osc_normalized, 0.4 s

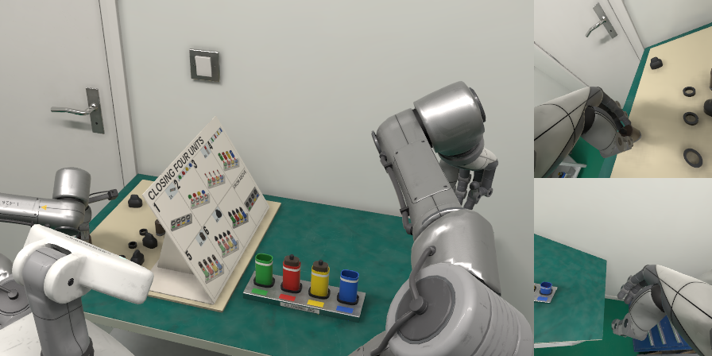R 624 -247 411, 0 0 -100, 100 0 0, 39, tips 14 23 134, 25 78 135, 6 78 135, -11 43 72. L 414 596 57, 0 0 -100, -37 -93 0, 18, tips 15 -31 134, 26 -64 136, 7 -66 136, -11 -44 71. Base. Camera -204 -595 959, 64 59 -50, 68 -73 0

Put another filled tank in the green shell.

[0.000, 0.000, 0.000, 0.000, 0.000, 0.000, 0.25, 0.000, 0.000, 0.000, 0.000, 0.000, 0.000, 0.000, 0.000, 0.000, 0.000, 0.000, 0.000, 0.115, -0.125, 0.405, -0.002, -0.003, -0.044, 0.98, 0.005, -0.037, -0.011, -0.003, 0.028, -0.009, 0.001, 0.034, -0.012, 0.000, 0.000, -0.024, 0.000, 0.000, 0.000]
